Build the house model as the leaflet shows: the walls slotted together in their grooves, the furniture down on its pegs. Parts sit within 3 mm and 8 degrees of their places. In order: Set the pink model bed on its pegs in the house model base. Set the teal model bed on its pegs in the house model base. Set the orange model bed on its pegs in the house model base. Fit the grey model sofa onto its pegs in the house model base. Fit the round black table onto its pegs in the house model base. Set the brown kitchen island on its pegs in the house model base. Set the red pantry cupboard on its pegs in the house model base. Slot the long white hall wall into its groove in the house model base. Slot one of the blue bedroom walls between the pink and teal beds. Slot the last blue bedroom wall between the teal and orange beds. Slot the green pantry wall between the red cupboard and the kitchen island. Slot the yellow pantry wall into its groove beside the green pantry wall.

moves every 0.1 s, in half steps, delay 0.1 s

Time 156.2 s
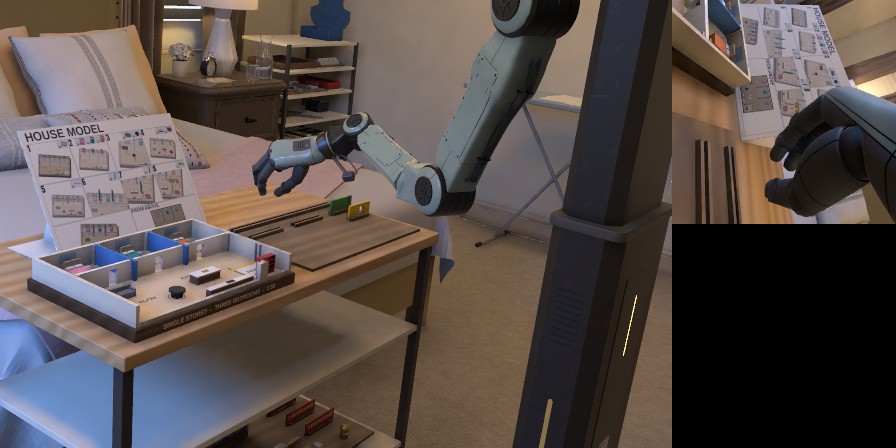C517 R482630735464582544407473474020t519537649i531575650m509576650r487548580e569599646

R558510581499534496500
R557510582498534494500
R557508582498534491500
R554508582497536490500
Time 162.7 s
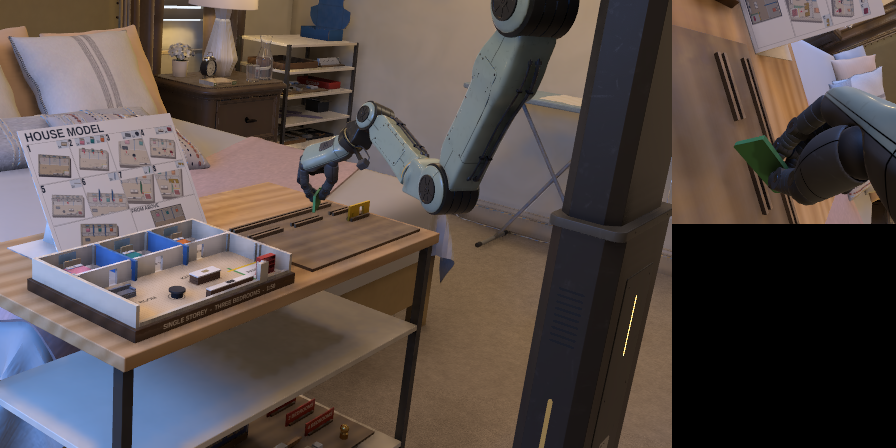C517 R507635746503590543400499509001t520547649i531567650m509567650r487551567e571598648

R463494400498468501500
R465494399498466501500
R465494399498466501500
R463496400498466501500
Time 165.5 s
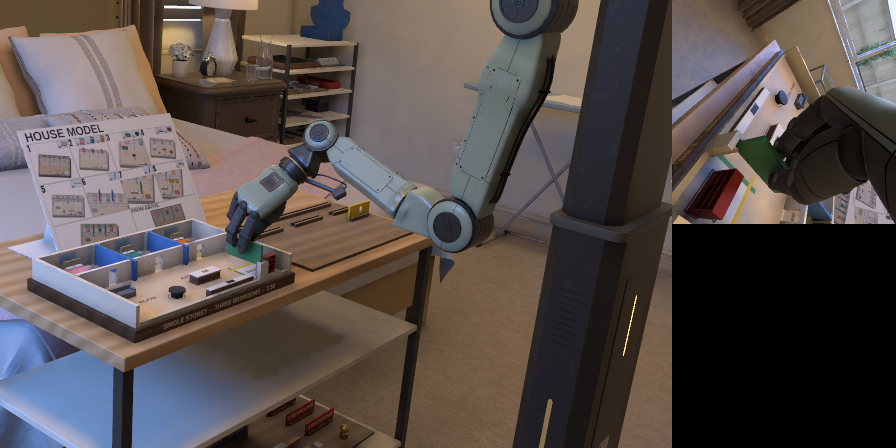C517 R472638654463590522442496419001t520547649i531567650m509567650r487551567e574606619

hold
R500510500
R500522500
R502528499
R500526500
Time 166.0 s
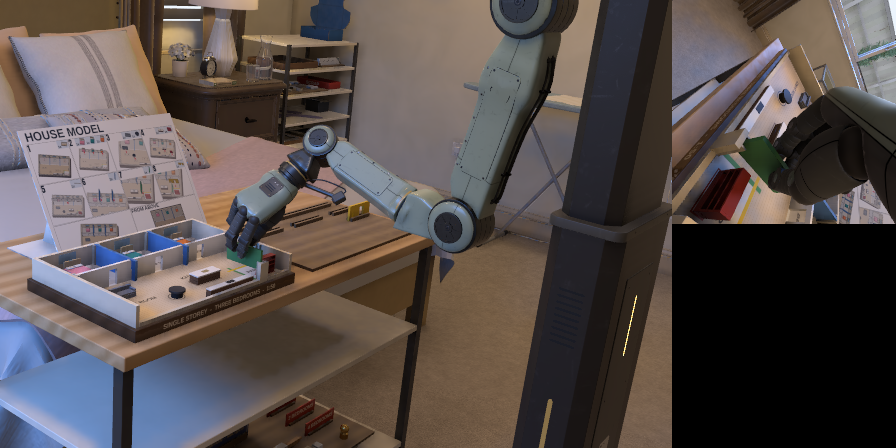C517 R472641654463590522442496419001t520547649i531567650m509567650r487551567e575607619

R500526500
R500522500
R500514500
hold
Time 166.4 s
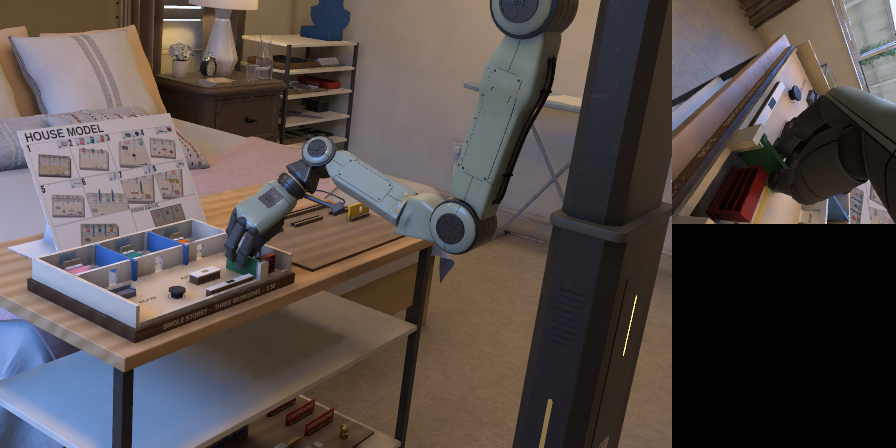C517 R472646654462590522442496419001t520547649i531566650m509567650r487551567e575607618

hold
Rt501508498i499496499m499495498
Rt501500500i500499500m500499500
Rt500499500i500501500m500501500
hold
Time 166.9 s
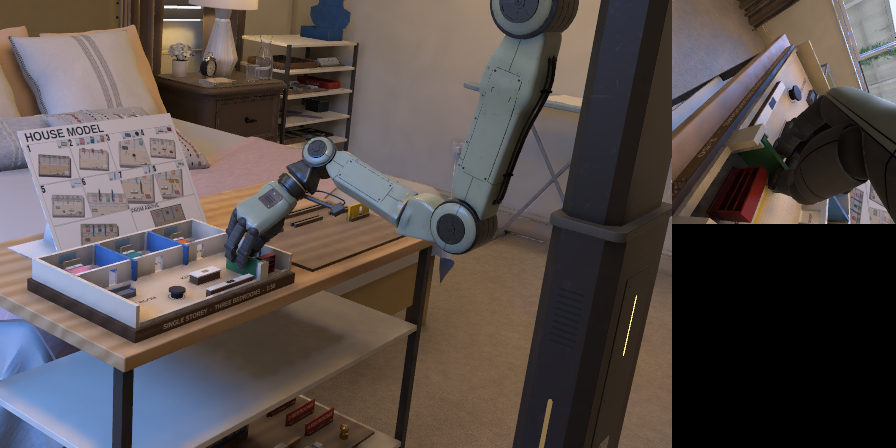C517 R472646654462590522442496419002t519546649i531567650m509567650r487551567e576607618

Rt500500499i500502500m500501500
Rm500502500
Rt500495500i500505500m500505500r500500501
Rt500493500i500505500m500506499r500498506
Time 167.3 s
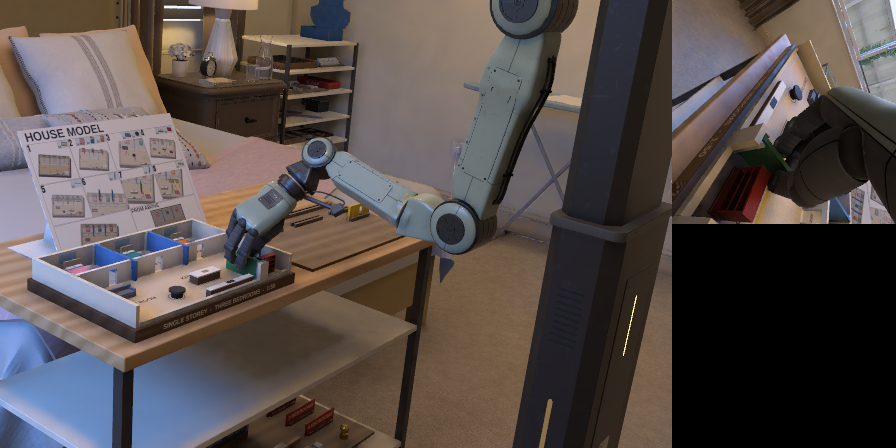C517 R472647654463590522442496419005t520544649i531569650m509569651r487551567e576607618

Rt500495500i500503500m499503500r500497507
Rm499501500r500497508
Rt500499500i500501500m499501500r500500507
hold
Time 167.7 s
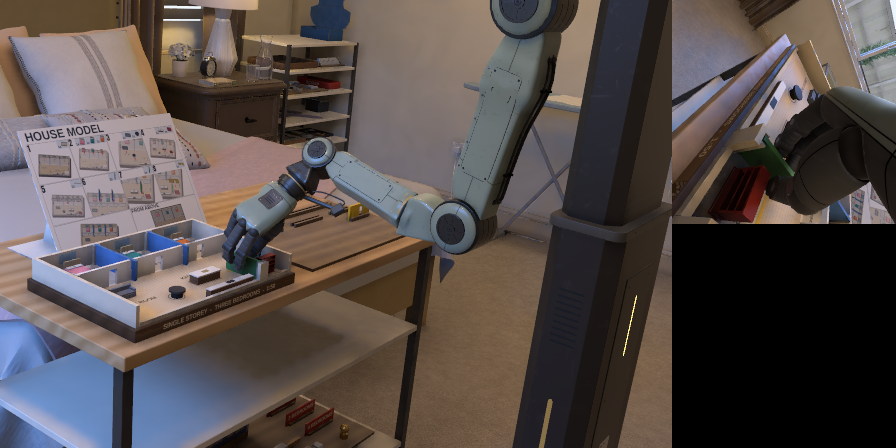C517 R472647654463590522442496419015t519539649i531573650m508573650r487548574e576607618

R500488500r500501503
R500470500
R504456509500502503500t500498500i499502500m500501500
R512450523499506506500
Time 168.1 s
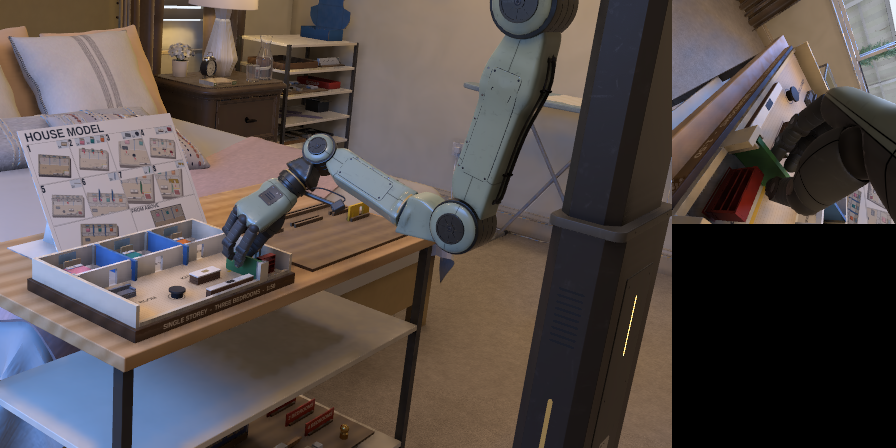C517 R472643654462590522442496419017t519538649i531574650m508574650r487549579e575607618

R525454546497512510500
R537466570496518515500
R545478584498522517500
R547486590499524516500
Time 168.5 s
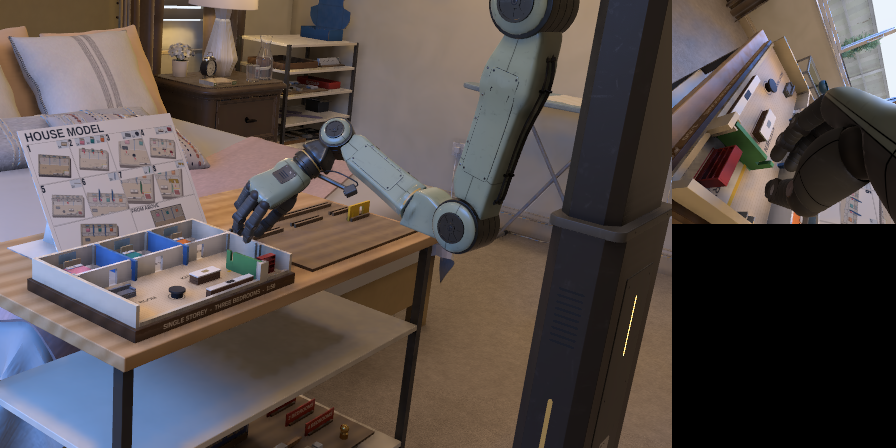C517 R477634664457587524436489424020t519536649i530576650m508575650r487549579e578607619

R547492592500526513500
R547496592499528508500
R545498594499530506500
R545500594500530503500
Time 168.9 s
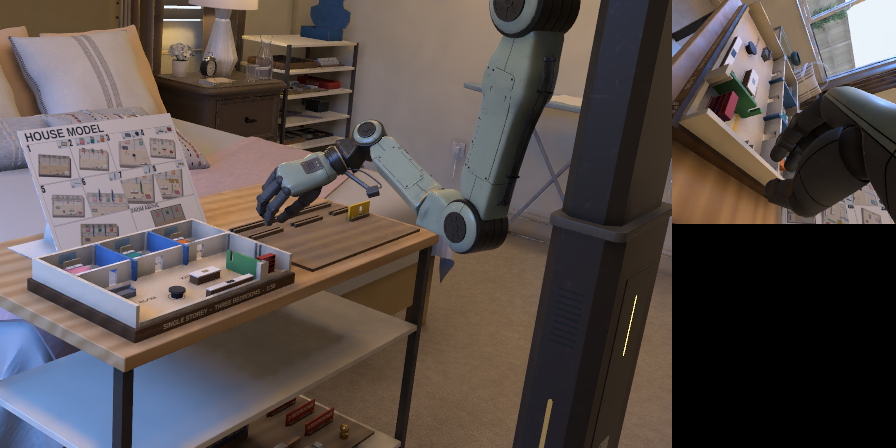C517 R488631685454583531424481438020t519536649i530576650m508575650r487549579e581607620

R545502594500530503500
R545502594497532502500
R545504594494534499500
R544504592493534498500
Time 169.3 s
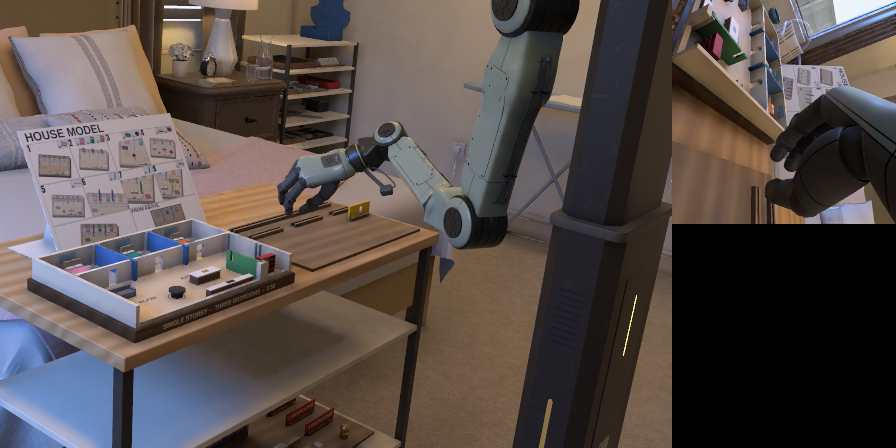C517 R498631706460583539412477457020t519536649i530576650m508575650r487549579e582607624

R544504592493534498500
R543504595492534496500
R542506593491534494500
R541506592488534494500
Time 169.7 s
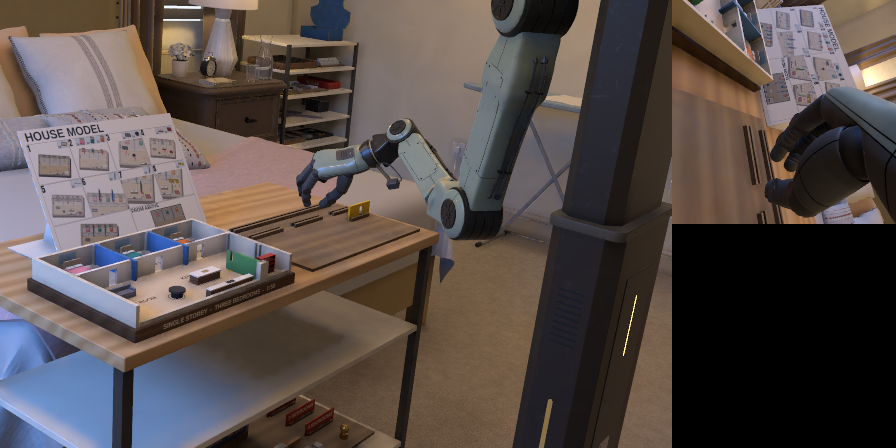C517 R508632727471586542404477482020t519536649i530576650m508575650r487549579e581605633

R540504590486534495500
R539504588486534495500
R536506585484532495500
R535506584482532496500
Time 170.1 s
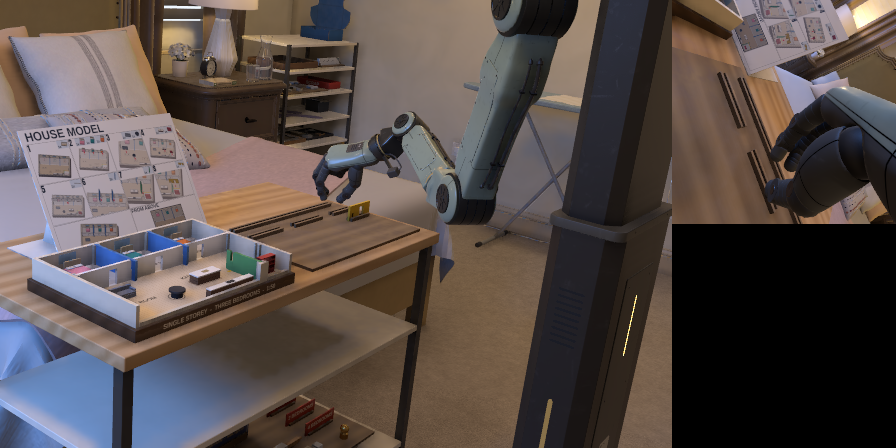C517 R518634746485591538403480509020t519536649i530576650m508575650r487549579e579601645

R537506582481530494500
R534506579479530496500
R533506578478530497500
R532506576478528497500
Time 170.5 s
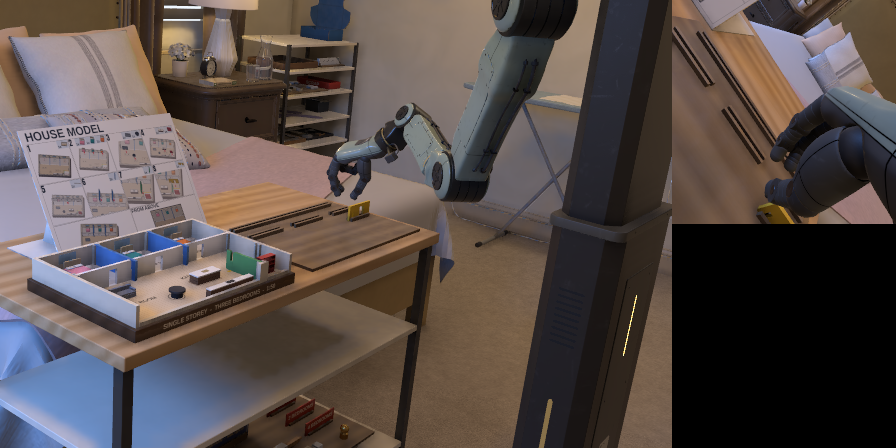C517 R527635764495596526407486534020t519536649i530576650m508575650r487549579e578593660

R531506572479524498500
R527506562479522498500
R522508553480518500500
R517506540484514499500
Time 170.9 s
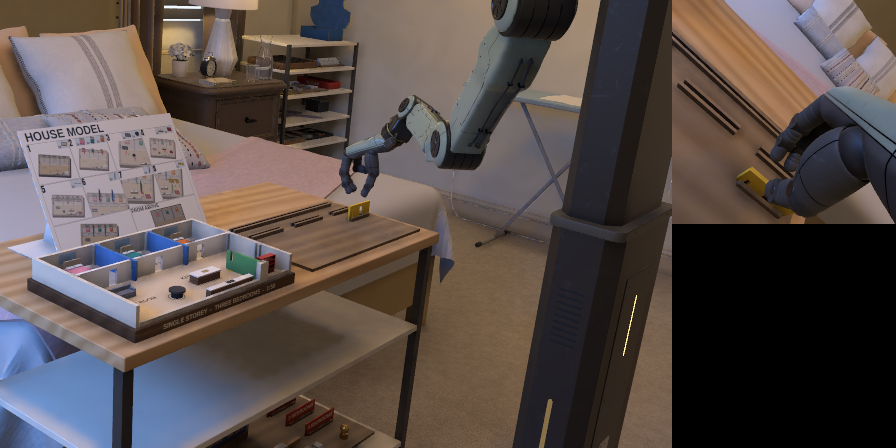C517 R534637779500600509415495553020t519536649i530576650m508575650r487549579e577580678

R511504524490508500500
R503502510497504500500
hold
hold
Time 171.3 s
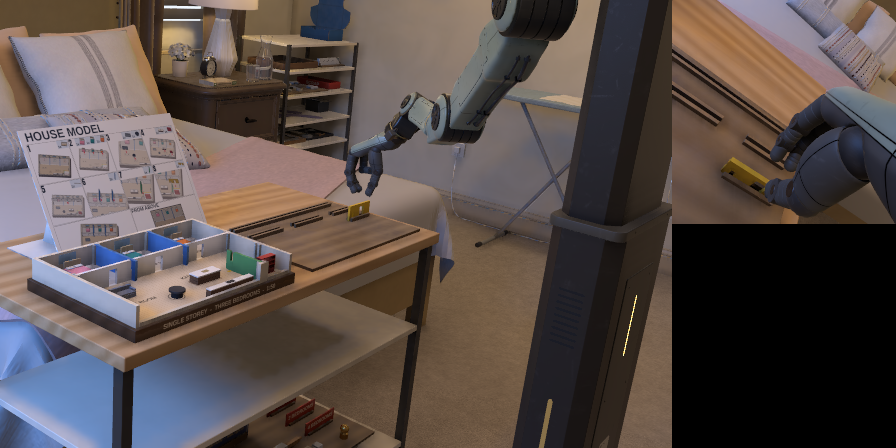C517 R537639785500600500419500559020t519536649i530576650m508575650r487549579e577570687

hold
R498512497
R496526495
R496534495
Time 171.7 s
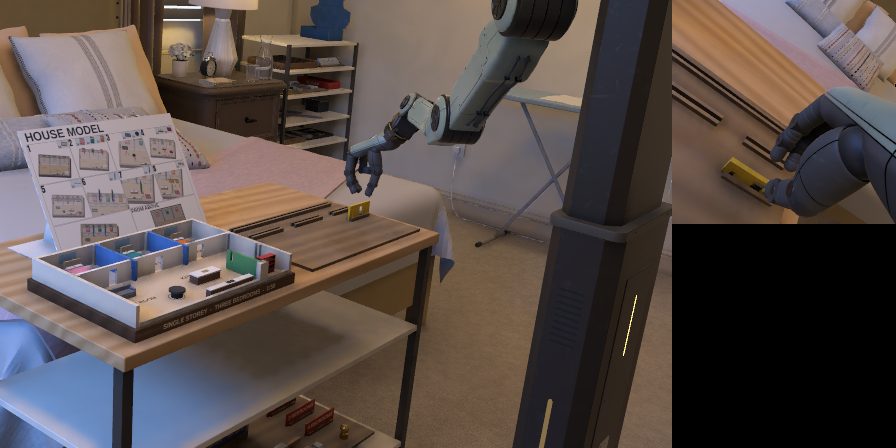C517 R537639785500600500420500559020t519536649i530576650m508575650r487549579e577571686

R498536497
R499530498
R500520500
R500510500
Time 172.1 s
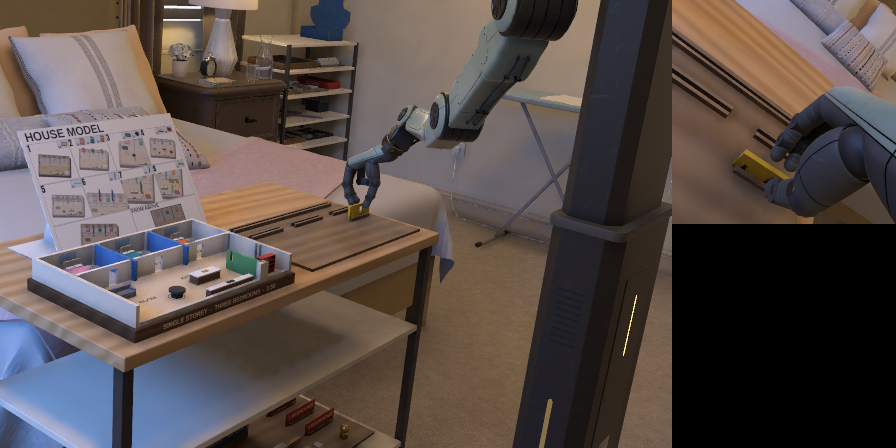C517 R536647784500600500419500559020t519536649i530576650m508575650r487549579e577569687

hold
hold
Rt500503500i500498500m500498500
Rt500506500i500495500m500495500
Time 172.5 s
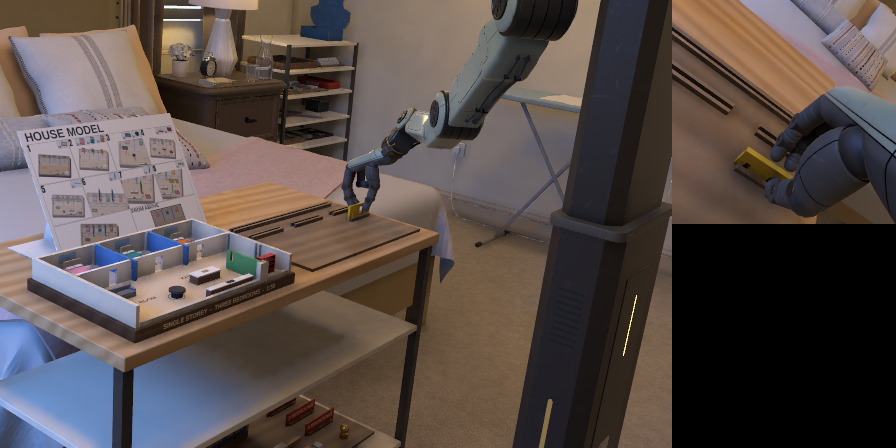C517 R536648784500600500419500559020t519536649i530576650m508575650r487549579e577569688

hold
Rt500505500i500494500m500495500
Rt500505500i500494500m500495500
Rt500505500i500494500m500495500
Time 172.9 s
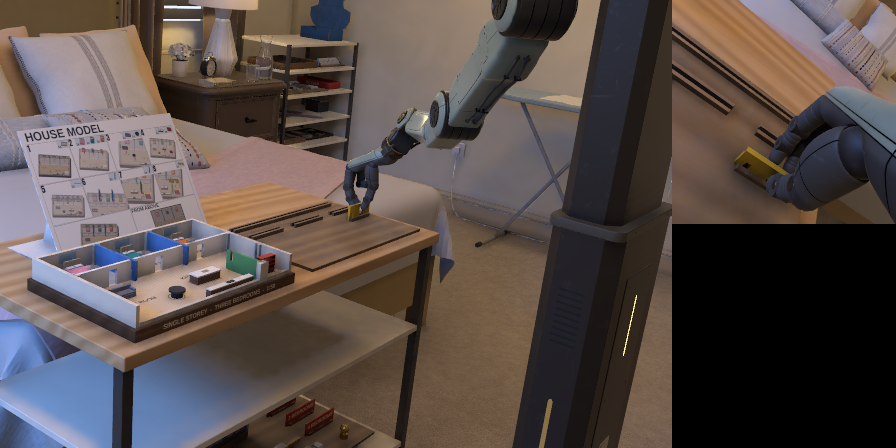C517 R536648784500600500419500559008t519543649i530570650m508570650r487549579e577569688

Rt500505500i500494500m500495500
Rt500502499i500498499m500499499
Rt501507497i499497498m500497498r500500499
Rt501514495i499495497m500495497r500500496
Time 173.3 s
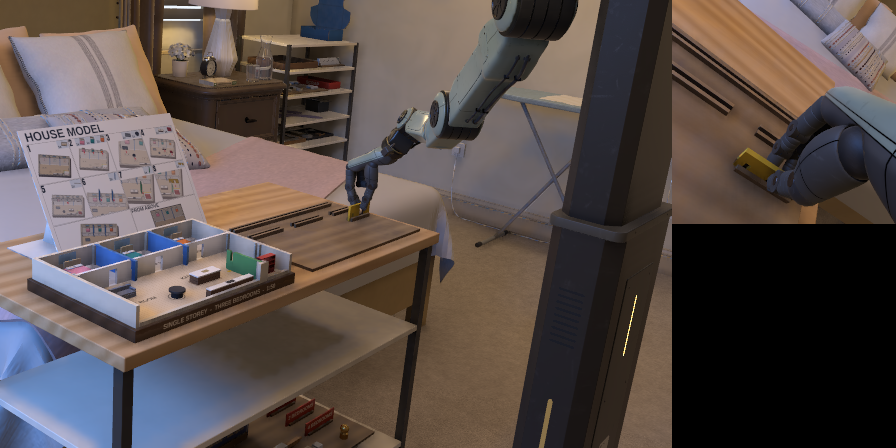C517 R536648784500600500419500559003t519544649i531566651m508567650r487549579e577569688

Rt502517494i499492497m500493497
Rr500500496
Rt501515495i498492497r500500497
Rr500500497
